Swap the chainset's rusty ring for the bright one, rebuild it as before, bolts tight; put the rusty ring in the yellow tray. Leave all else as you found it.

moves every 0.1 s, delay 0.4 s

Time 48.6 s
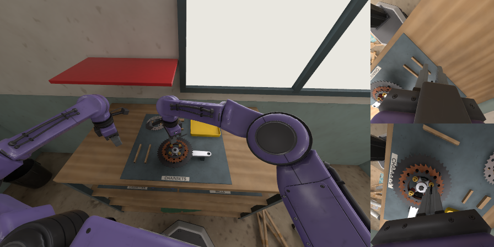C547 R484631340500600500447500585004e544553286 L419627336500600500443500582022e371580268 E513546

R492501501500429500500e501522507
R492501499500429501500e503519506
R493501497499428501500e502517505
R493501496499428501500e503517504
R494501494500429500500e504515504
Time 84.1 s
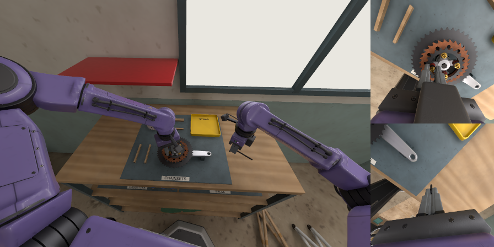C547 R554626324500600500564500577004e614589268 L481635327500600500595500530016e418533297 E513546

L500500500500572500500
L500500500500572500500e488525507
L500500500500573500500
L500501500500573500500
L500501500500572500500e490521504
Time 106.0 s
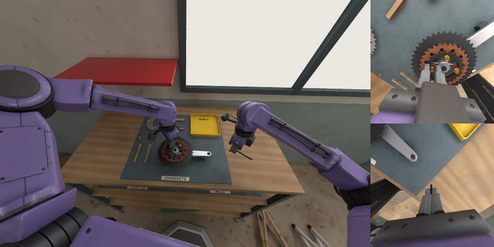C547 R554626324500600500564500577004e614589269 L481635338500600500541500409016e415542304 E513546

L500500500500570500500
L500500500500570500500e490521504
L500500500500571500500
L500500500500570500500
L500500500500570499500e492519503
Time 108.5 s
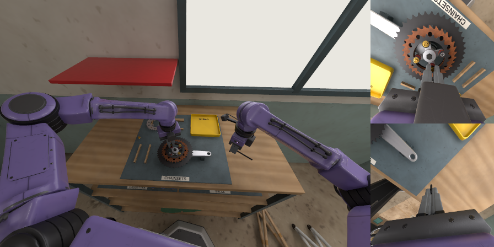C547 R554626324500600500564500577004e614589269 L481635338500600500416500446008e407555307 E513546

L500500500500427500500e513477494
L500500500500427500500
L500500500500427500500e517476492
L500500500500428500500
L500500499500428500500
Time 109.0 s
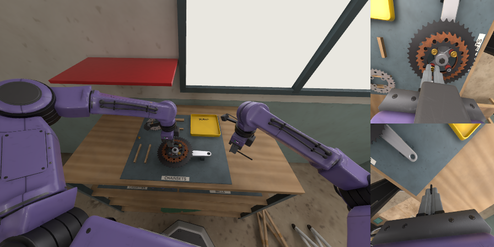C547 R554626324500600500564500577004e614589269 L481635338500600500512500401008e413545305 E513546

L500500499500428500500e525475488
L500500499500427500500
L500500499499427500500e528478487
L500500499499427500500
L500500499500428500500e532481486
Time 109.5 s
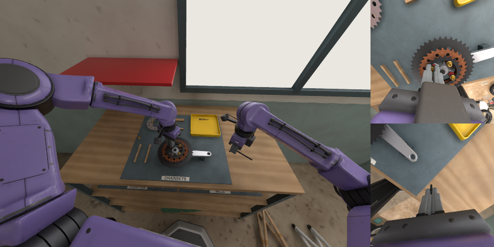C547 R554626324500600500564500577004e614589269 L481635338500600500595500467008e422534300 E513546

L500500499500428500500
L500500499500428500500
L500500499500428500500e537488484
L500500499500432501500
L500500500500452501500
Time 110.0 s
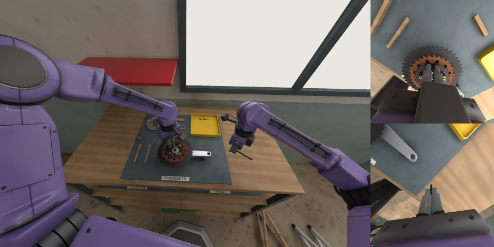C547 R554626324500600500564500577004e614589269 L481635338500600500570500571008e436525294 E513546

hold
L500500500500493500500
hold
hold
L500500500500525500510e485503506
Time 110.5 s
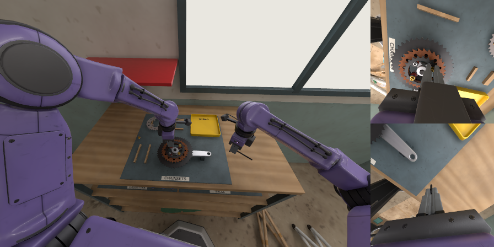C547 R554626324500600500564500577004e614589269 L481635338500600500491500600008e449521288 E513546

L500500499500550500507
L500500500500567500500
L499500500500570500500e464512516
L500500500500571500500
L500500500500571500500e463518517
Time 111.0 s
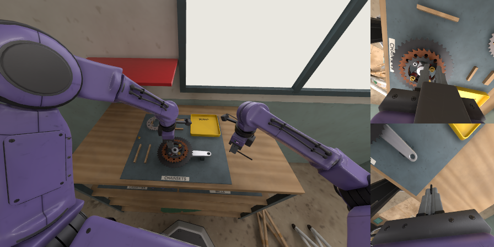C547 R554626324500600500564500577004e614589269 L481635338500600500516500599015e445521290 E513546

L500500500500571500500
L500500500500571500500e466522515
L500500500500571500500
L500500500500571500500e471525513
L500500500500571500500
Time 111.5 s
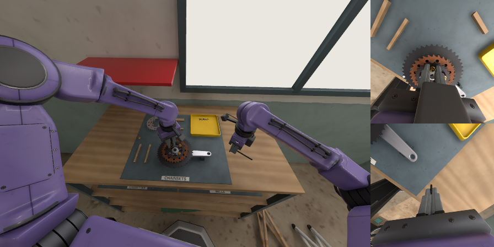C547 R554626324500600500564500577004e614589269 L481635338500600500595500531015e430528297 E513546

L500500500500571500500e476526510
L500500500500571500500
L500500500500571500500e481526508
L500500500500571500500
L500500500500571500500e485524507
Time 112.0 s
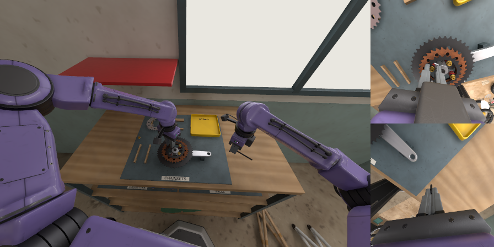C547 R554626324500600500564500577004e614589268 L481635338500600500570500429015e417539302 E513546

L500500500500571500500
L499500500501571500500e488523505
L500500500500571500500
L500500500500571500500
L500500500500571500500e492520504
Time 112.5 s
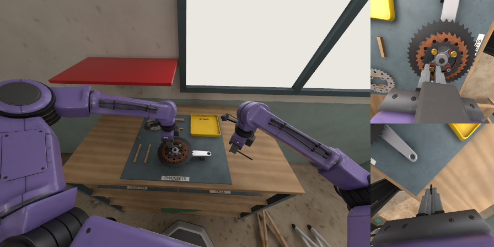C547 R554626324500600500564500577004e614589269 L481635338500600500468500405015e410550306 E513546

L500500500500571500500
L500500500500572500500
L500500500500572500500e494518502
L500500500500571500500
L500500500500567500500
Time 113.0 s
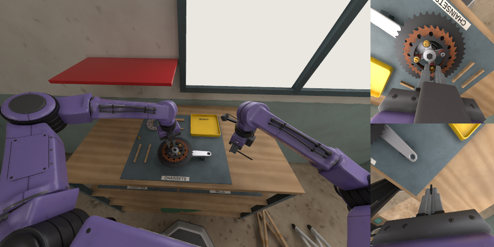C547 R554626324500600500564500577004e614589269 L481635338500600500401500486015e406559307 E513546

L500500500500547499500
L500500499500524499485
L500500499500506500500
L500500500500495500500e499502500
L500500500500474500500e501498500
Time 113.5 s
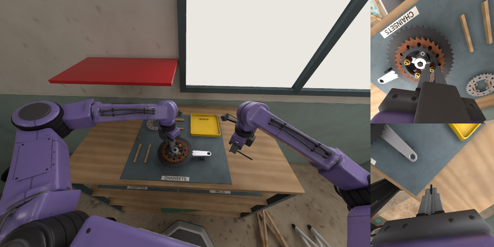C547 R554626324500600500564500577004e614589268 L481635338500600500436500577015e404565308 E513546

L500500500500452500500
L500500500500436500500
L500500500500429500500e505483498
L500500500500428500500
L500500500500427500500e507483498
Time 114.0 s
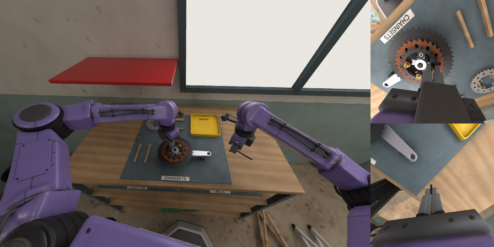C547 R554626324500600500564500577004e614589269 L481635338500600500422500562009e404564308 E513546

L500500500500427500500
L500500500500427500500e508481497
L500500500500428500500
L500500500500428500500e510480496
L500500500499427500500
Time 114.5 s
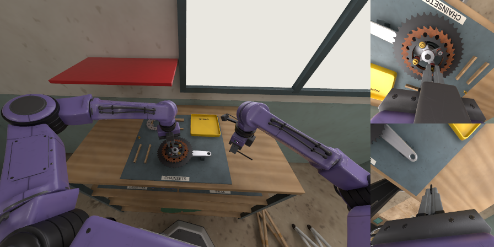C547 R554626324500600500564500577004e614589269 L481635338500600500410500457009e407556307 E513546

L500500500499427500500e513478494
L500500500500427500500
L500500500500428500500e516477493
L500500500500428500500
L500500500500428500500e520476491
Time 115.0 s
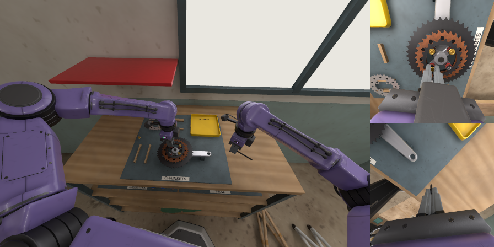C547 R554626324500600500564500577004e614589269 L481635338500600500499500400009e412547305 E513546

L500500499500427500500
L500500499499427500500e525476489
L500500499499427500500
L500500499500428500500e530478487
L500500499500428500500
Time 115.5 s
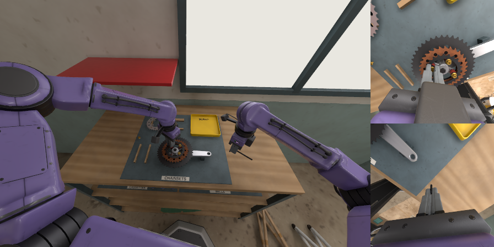C547 R554626324500600500564500577004e614589269 L481635338500600500584500446009e418538302 E513546

L500500499500428500500
L500500499500427500500e535483484
L500500499500428501500
L500500499500428500500
L500500500500432500500e534491485
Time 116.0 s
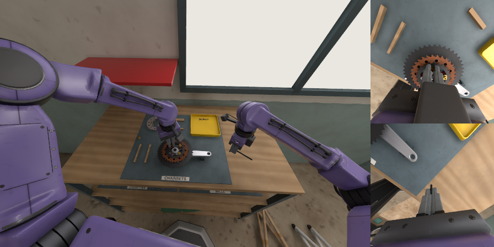C547 R554626324500600500564500577004e614589269 L481635338501600500578499562009e434526295 E513546

L500500500500452500500
hold
hold
hold
hold
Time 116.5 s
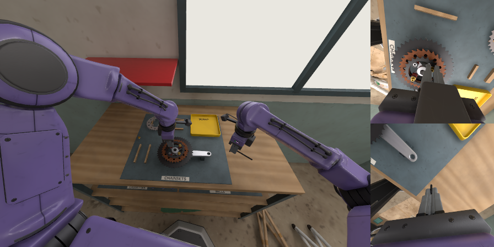C547 R554626324500600500564500577004e614589269 L481635338500600500486500599008e448521288 E513546

L500500500500525500510
L500500500500550500507e475506511
L500500500500568500500
L499500500500572500500e463512516
L500500500500572500500
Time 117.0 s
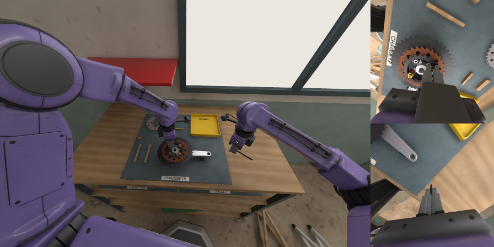C547 R554626324500600500564500577004e614589269 L481635338500600500487500599010e448521288 E513546

L500500500500572500500e464518517
L500500500500572500500
L500500500500572500500e466522515
L500500500500572500500
L500500500500572500500e470525513
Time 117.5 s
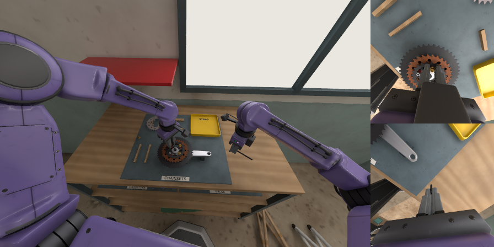C547 R554626324500600500564500577004e614589269 L481635338500600500575500566015e436524294 E513546

L500500500500572500500
L500500500500572500500e475527511
L500500500500573500500
L500500500500573500500
L500500500500573500500e484525508
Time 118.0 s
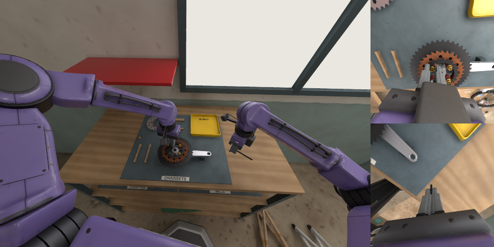C547 R554626324500600500564500577004e614589269 L481635338500600500587500451015e419537301 E513546

L500500500500572500500
L500500500500572500500
L500500500500572500500e487523505
L500500499500573500500
L500500500500573500500
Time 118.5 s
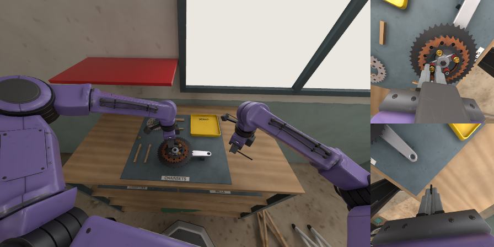C547 R554626324500600500564500577004e614589269 L481635338500600500493500400015e411548305 E513546

L500500500500573500500e491520503
L500500500500572499500
L500500500500572499500
L500500500500568500500e494518502
L500500500500548500500
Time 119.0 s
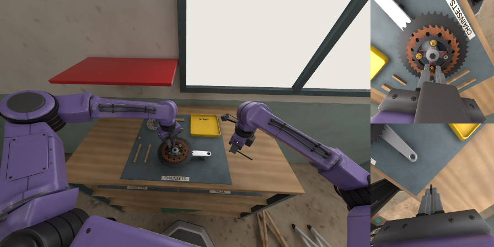C547 R554626324500600500564500577004e614589269 L481635338500600500407500463015e407557307 E513546

L500500500500524500485
L500500500500506500500
L500500500500495500500
L500500500500474500500
L500500500500452500500
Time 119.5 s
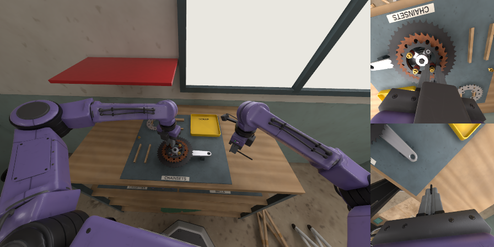C547 R554626324500600500564500577004e614589269 L481634338500600500411500546009e405564308 E513546

L500500500500436500500e504485498
L500500500500430500500
L500500500500428500500
L500500500500427500500e509480497
L500500500500427500500
